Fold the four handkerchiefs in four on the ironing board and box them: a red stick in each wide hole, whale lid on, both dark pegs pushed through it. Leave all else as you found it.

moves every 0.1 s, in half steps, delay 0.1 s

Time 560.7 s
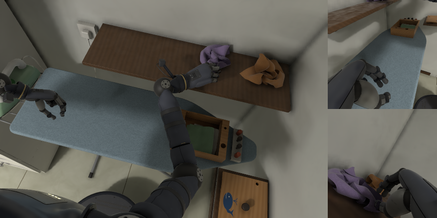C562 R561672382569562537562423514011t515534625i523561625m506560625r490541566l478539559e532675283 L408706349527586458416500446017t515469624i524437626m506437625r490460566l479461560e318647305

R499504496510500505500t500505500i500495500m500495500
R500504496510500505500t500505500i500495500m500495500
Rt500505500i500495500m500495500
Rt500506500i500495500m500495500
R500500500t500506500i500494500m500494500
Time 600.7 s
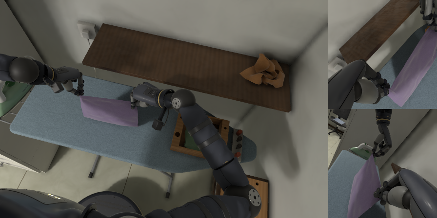C562 R488678346469594512420468550000t516554623i526549625m506541620r490543556l478542551e564651263 L435679358507599488443494418000t515459625i523450626m506453625r489457556l478459551e340605334

R492516462492500501500 L492516462493502505500
R492514460493498503500 L492514460493500505500e497500499
R492514460493500503500e511492479 L492514460493500505500e499498503
R491514459492500501500 L492514460493502505500e500502500
R492514460492500501500 L492516460493502505500e503504501
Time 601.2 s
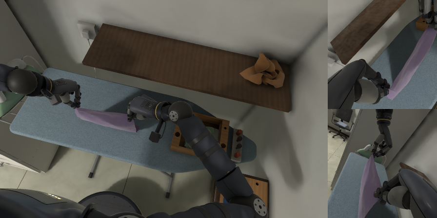C562 R485682335468595505420470552000t516553623i526549625m506541620r490543556l478542551e566650257 L432684347502598482442487419000t515458624i523450626m506453625r489457556l478459551e340606334

R490516463493500503500 L492518460495502504500
R490520463493500503500 L492520462495502504500
R492520462494500500500 L493520464495500504500
R493522464494500500500 L493520464495500504500
R493522464493500503500 L493522464493500505500
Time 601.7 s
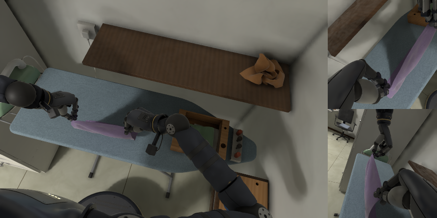C562 R483688325467594499420473554000t516553623i526549625m506541620r490543556l478542551e568649251 L430689337499597477442481421000t515458624i523450626m506453625r489457556l478459551e340609335

R491524465493500503500 L492524462493502505500
R491524465494500500500 L491526465495502504500
R493524464494498500500 L492526467494500502500e508512504
R494524466494498502500 L492524467494500502500
R492526467494500502500 L494526468495502504500
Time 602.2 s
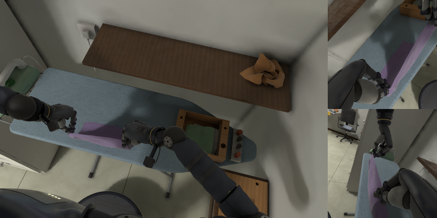C562 R481694315465593493420475555000t516553623i526549625m506541620r490543556l478542551e568649246 L428696327495596472442475422000t515458624i523450626m506453625r489457556l478459551e341613336

R493530469492500501500 L494530468493502505500
R493530470492500501500 L493530469493500505500
R493530470492500501500 L493530470495500504500
R494528468494500502500 L493530470495502504500
R494528468494500502500 L493528469493502505500
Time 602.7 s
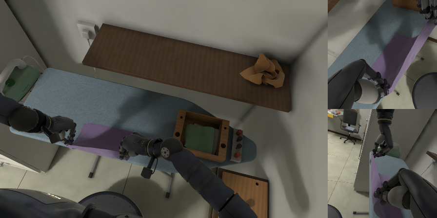C562 R479702306464592487421477557000t516553623i526549625m506541620r490543556l478542551e568650242 L426704319491594467443468425000t515458624i523450626m506453625r489457556l478459551e344619337

R492526467492500501500 L494526466493500505500
R492524467492500501500 L494524466495500504500
R493520469 L493520470497502503500e510514505
R495516474496500501500 L494516472496502501500
R497510480496500501500 L496510478496500501500
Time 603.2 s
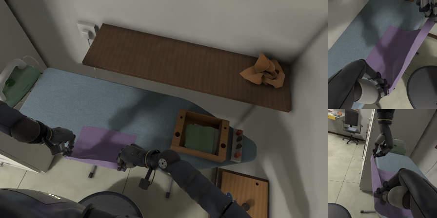C562 R477708297463591481421480558000t516553623i526549625m506541620r490543556l478542551e568650239 L424710310488592463443463427000t515458624i523450626m506453625r489457556l478459551e346624338

R496506484 L496508484
R497504491498500501500 L497504493498500501500
R499502498
hold
hold
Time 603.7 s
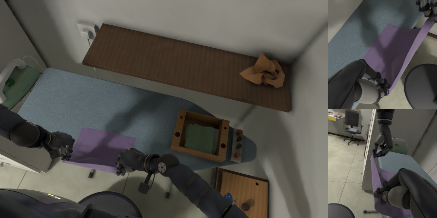C562 R477709295462590480421480558000t516553623i526549625m506541620r490543556l478542551e568650238 L423711308487591461443461427000t515458624i523450626m506453625r489457556l478459551e346626338

hold
hold
R499494496 L500496500
R498490494 L499494498499500503500
R498488494498502501500 L499492498
R498488494 L499492498
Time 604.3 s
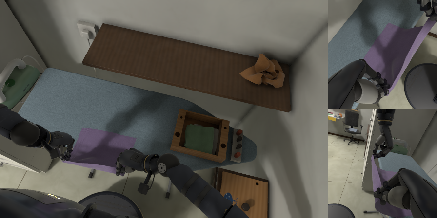C562 R476708294462590480422480559000t516553623i526549625m506541620r490543556l478542551e568649238 L423710307486591461444460427000t515458624i523450626m506453625r489457556l478459551e347625338

L499496498498500501500
hold
hold
R500500500
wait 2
R501496508 L500494506
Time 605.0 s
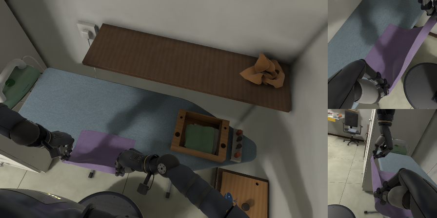C562 R476707294462590480422480559000t516553623i526549625m506541620r490543556l478542551e569649237 L423709307486591460444460428000t515458624i523450626m506453625r489457556l478459551e347624338

R502490516 L504490516
R505488524 L505486524498500501500
R507488530 L504486528496502501500
R507488536 L505488530496502500500
R508492538 L506490534496500500500e501474502
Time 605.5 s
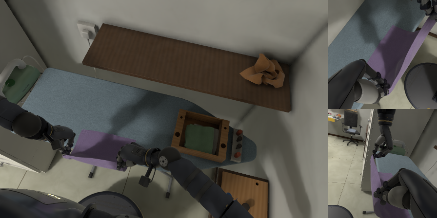C562 R478704301462590480422480559000t516553623i526549625m506541620r490543556l478542551e568650241 L424706314485590458444458429000t515458624i523450626m506453625r489457556l478459551e346620338

R508496538497498499500 L509494535494500502500
R508502538496498500500 L510500537493502505500
R508506540494500500500 L510506537493502505500
R509512541492502501500 L510510537491502505500
R508514540490502502500 L509512535491502505500
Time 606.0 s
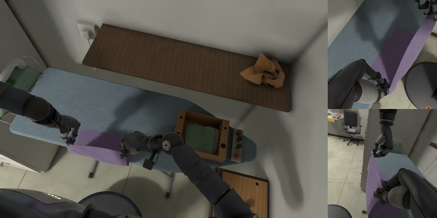C562 R480705311462589475422483560000t516553623i526549625m506541620r490543556l478542551e565655248 L426707323482586453445451433000t515458624i523450626m506453625r489457556l478459551e350616340

R508516538491500503500 L509514535491502505500
R507518536493500503500 L508516533493500505500
R508520533492500501500 L507518531493500505500
R507522531494500500500 L507522530493502505500
R507526530494500500500e485512529 L506526528493502505500e527510509
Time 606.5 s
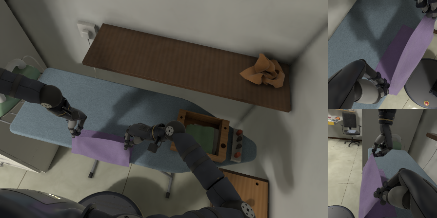C562 R482710321460586468422486561000t516553623i526549625m506541620r490543556l478542551e560660256 L428711332477581447446444437000t515458624i523450626m506452625r489457556l478459551e356618342

R507530530492500501500 L506528528493500505500
R507530530492500501500 L505530526493500505500
R505532526494500502500 L505530524495502504500
R505532524494500502500 L506530521495502504500
R506534521494500500500 L506532521495500504500
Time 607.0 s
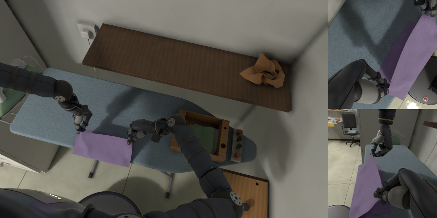C562 R483718328458583462422489562000t516553623i526549625m505541620r490543556l478542551e555665263 L430719339473577442448438441000t515458624i523450626m506452625r489457556l478459551e362623344

R505534519496500500500 L505534519495500504500
R504536518496500500500 L504534518495502504500
R503536514496500501500 L503534514495502504500
R502532510496502501500 L502530510497500503500
R502528506496500500500 L502526506497500503500
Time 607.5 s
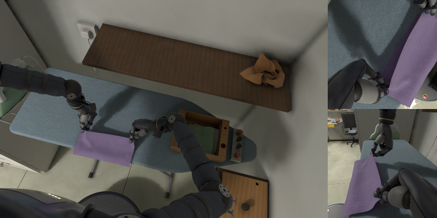C562 R485728333457580458422491563000t516553623i526549625m505541620r490543556l478542551e549669268 L431728343469573439450433445000t515458624i523450626m506452625r489457556l478459551e368630344

R501522502496500500500 L501520502
R501516502 L501514502498500501500
hold
R500502500500500500500 L500502500
R500500500
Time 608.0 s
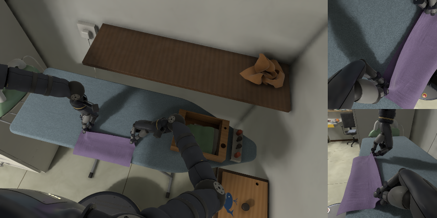C562 R485731333457579456422493563000t516553623i526549625m505541620r490543556l478542551e547671270 L431731344469572438451432446000t515458624i523449626m506452625r489457556l478459551e370633344

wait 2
R503498501t501514493i494490496m500501501r500500501l500500501 L498496501t502480491i498511495m499509494r500500501
R505498502t500500498i496499498m501509503r500499504l500500503 L498494501t501492496i500502498m500500497l501502502e503490503
R505498502t499486501i499509501m502517505r500498508l501498506 L499494503t500506499i500492499m500489500r500502505l501502505
R505498502t500480502i499509500m502518505r500499506l501498507 L500494500t498512500i501485501m500486500r500503509l501502508
Rt500474503i500510500m502522507 L500496500t498514501i499489499m499486501
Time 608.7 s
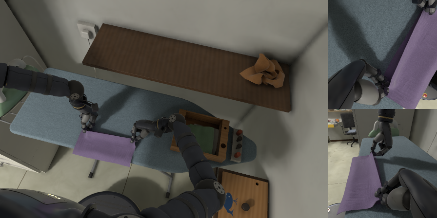C562 R486731333457579456422493563000t515553620i524552626m505542617r490541562l479540556e547670270 L431730344469572438451432446003t516461623i524442625m507443625r490459561l479461556e370632345

Rt500470504i501510499m502527509r500500502l500499503 Lt499509501i499494500m499492500
Rt500466506i500508500m502533511r500500502 Lt500503500i499500499m499498500r500500502
Rt499485502m500515504 Li500501500m500501500
Rt499502501m499499500r500500501 Lt500499500
Rt500508500m499492499r500499501
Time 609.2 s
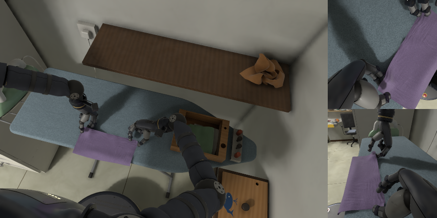C562 R486731334457579456422493563028t515523624i524563626m507570627r490541565l478539559e547670270 L431730344469572438451432446018t515469624i524437625m506437625r490460566l479461559e370632345

Rt500508500m500493499
hold
R500498500
R503498503 L500498504
R507496508 L502498510
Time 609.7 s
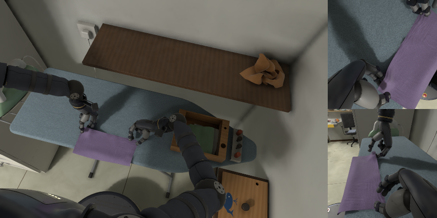C562 R486731334458579456422493563017t515531624i524563626m507563626r490540566l478539559e547670270 L431730344469572438451432446017t515469624i524437625m506437625r490460566l479461559e370632345

R509494512 L502498516
R512494515 L501496521
R513492517 L500494523
R515488518 L500494523
R514486516 L499492522
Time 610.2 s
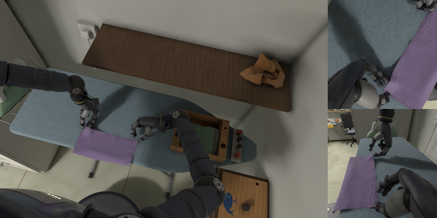C562 R490729338458579456422493563017t515531624i524563626m507563626r490540566l478539559e547669273 L431729350469572437451431446017t515469624i524437625m506437625r490460566l479461559e371632345

R513484512 L499488520500502500500
R510484505504504500500 L499486515501504497500
R508482499509510501500e524488478 L500486513502508493500
R509480495509512501500e529488470 L502482510502510493500
R509478495510512498500 L502478510502510493500
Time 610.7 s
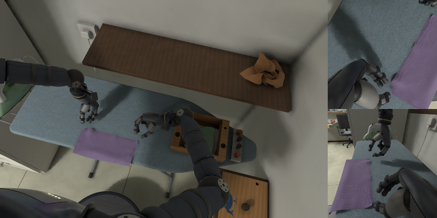C562 R492724339455581463426489567017t515531624i524563626m507563626r490540566l478539559e551667270 L431725354468573440446434448017t515469624i524437625m506437625r490460566l479461559e370631345

R509476495510512498500 L501476508502510493500
R509474495511512500500 L498476507504510492500
R506478493509512501500 L500478504502508493500
R506478493507510502500 L499480503500508494500
R507484495506506500500 L501484502500506496500e494488500
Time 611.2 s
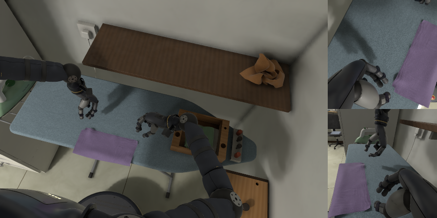C562 R494718338452584475434483573017t515531624i524563626m507563626r490540566l478539559e557664261 L431719356468576444437438452017t515469624i524437625m506437625r490460566l479461559e367628345

R503488497504504500500 L501488502501504497500e498488501
L500494500
R500498500
hold
L500500500
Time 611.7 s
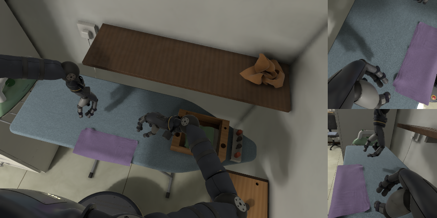C562 R495716338451584478435482574017t515531624i524563626m507563626r490540566l478539559e558663259 L431718356468577445436439453017t515469624i524437625m506437625r490460566l479461559e366627345

R500500500
hold
R499500498502502499500t500496500i500504500m500504500 Lt500505500i500495500m500495500
R500496489504506500500t500490500i500510500m500510500 L504496499499504498500t500511500i500489500m500489500
R501492480509510501500 L508492499501508497500i500490500
R501488470515514501500 L512488498501512497500
R500488460520518503500 L516484496501514497500
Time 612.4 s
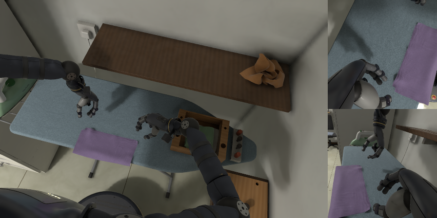C562 R495715336450585485439478576034t515522625i524572626m507572626r490540566l478539559e561661252 L432717356467577446433440456036t515478624i524427625m506427625r490460566l479461559e367627345

R500488455523520504500t500499500 L518484496501516497500
R497490452523522504500 L520486497501518497500
R494494451523522504500 L522488496500518496500
R493498452525522504500 L522488496500520496500
R491500452527520503500 L524490495501522497500
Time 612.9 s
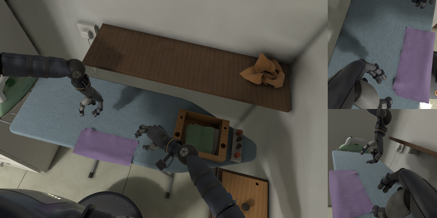C562 R494713324447584514456459580037t515521624i524573626m507573626r490540566l478539559e564657230 L438713356461579453425443467038t515480624i524426625m506426625r490460566l479461559e371626346

R489504448527518503500 L527490492500524500500
R488510445529516502500 L528490490500526500500
R490514444528516500500 L530492489501528497500e536496504
R490518444528518500500 L531494491501528497500
R487520449528518500500 L533494490500528500500
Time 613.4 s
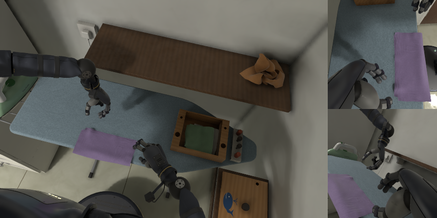C562 R492714311451576544469438573037t515521625i524573626m507573626r490540566l478539559e540670199 L445710354452580464418444486038t515480624i524426625m506426625r490460566l479461559e380626346

R485524454528516500500e349538422 L534496487500528500500
R483528461527514498500 L536498487501528497500
R485536465525514499500 L539500485501530497500
R484544468525512499500 L541500483499532498500
R483552472525510499500 L544500479499532498500
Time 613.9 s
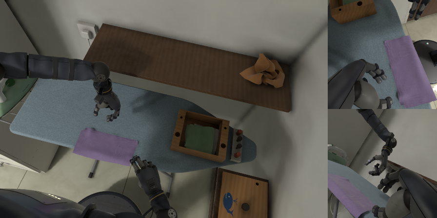C562 R488721300459561568479421558037t515521625i524573626m507573626r490540566l478539559e502678186 L455710351444580479417445509038t515480624i524426625m506426625r490460566l479461559e392628346

R485554478523508500500 L546500481501532497500e552502491
R488552490521506499500 L547500478501534497500e556500490
R488546502516504498500 L548500475499532498500
R486538514511502500500 L545504477499528498500
R482530522506500500500 L537504480499524498500
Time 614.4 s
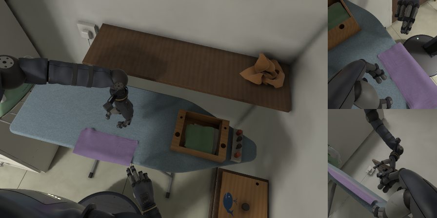C562 R485734298465547581482412543037t515521625i524573626m507573626r490540566l478539559e489685194 L467710345442581496423446534038t515480624i524426625m506426625r490460566l479461559e407630343

R482522522504500500500 L528504483499518498500e527520488
R485514518 L519504487500512500500e517518489
R493508511 L508502493502506499500e507512495
R497502503 Le502506499
L500500500
